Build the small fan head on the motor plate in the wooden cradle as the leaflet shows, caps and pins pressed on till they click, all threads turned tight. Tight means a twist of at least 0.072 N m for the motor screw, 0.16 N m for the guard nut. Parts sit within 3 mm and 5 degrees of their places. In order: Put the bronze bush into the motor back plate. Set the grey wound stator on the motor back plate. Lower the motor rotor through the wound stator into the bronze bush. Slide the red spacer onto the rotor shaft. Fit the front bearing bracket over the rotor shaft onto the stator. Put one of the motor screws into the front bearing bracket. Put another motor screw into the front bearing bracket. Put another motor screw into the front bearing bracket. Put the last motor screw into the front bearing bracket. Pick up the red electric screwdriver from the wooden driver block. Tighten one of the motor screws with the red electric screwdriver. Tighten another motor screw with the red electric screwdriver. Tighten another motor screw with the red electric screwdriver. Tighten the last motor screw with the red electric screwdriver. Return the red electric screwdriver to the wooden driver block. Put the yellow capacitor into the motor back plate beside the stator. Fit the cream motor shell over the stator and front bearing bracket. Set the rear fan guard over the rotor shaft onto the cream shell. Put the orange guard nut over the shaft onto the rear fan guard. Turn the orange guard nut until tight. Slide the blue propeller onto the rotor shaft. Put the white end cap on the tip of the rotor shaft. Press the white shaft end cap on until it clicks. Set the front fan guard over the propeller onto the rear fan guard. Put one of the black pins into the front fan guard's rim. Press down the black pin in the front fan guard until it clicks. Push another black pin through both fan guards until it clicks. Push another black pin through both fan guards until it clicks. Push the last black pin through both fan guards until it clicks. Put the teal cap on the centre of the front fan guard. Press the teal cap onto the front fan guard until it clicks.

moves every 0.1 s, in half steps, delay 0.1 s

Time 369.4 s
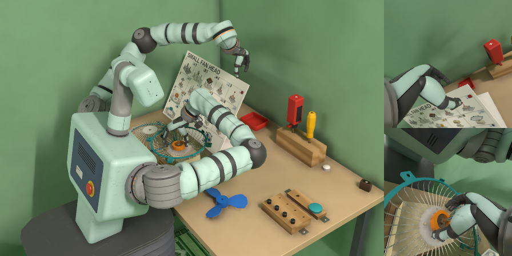C533 R478729576500600500401500512059t514502604i520573605m505574605e538700516 L540677610500600500439500420028t513489604i512432605m505463562e454643613

R472496473t501507501
R478498477t500508501
R535498475
R585498473t498505500
R558498488t498499499
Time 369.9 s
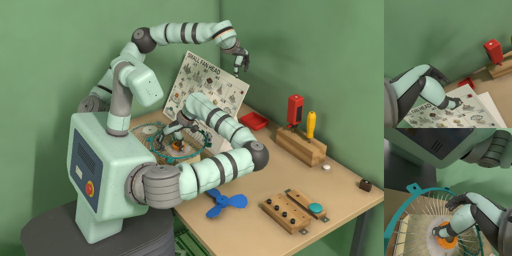C533 R480729569500600501401500513052t515509605i520573605m505574605e543700508 L539676610501600500439500420028t513489604i512432605m505463562e454643613

R505498512t498496499
R485498535
R489498551t499497500m499498500
R503498555
R514498550m499496500
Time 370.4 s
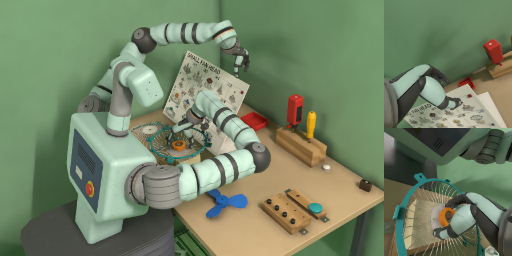C533 R483729576500600500401500512057t513506604i520574605m506576605e539700515 L539676609500600500439500420028t513489604i512432605m505463562e454643613

R524498532
R520496518i499496501m500499500
R463496506i499495501m500501500
R409496496i500494501m500501500
R437496488i500498500
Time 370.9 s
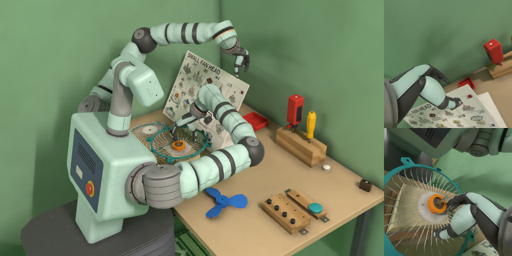C533 R483730583500600500401500513056t513505604i520574605m505573605e536699519 L540677610500600500439500420028t513489604i512432605m505463562e454643613

R492498479i500501500
R515498469
R511498462
R497498460t505502500
R484496462t506503501
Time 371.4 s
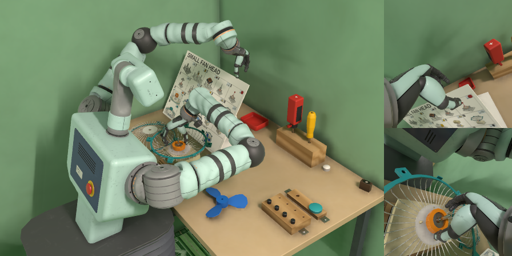C533 R478730578500600501401500512058t509503604i520573606m505574605e538700517 L540677610500600500439500420028t513489604i512432605m505463562e454643613

R471496471t506505501
R477498479t504506501
R534498477t502507500
R585498473t499505500
R558498488t498500500
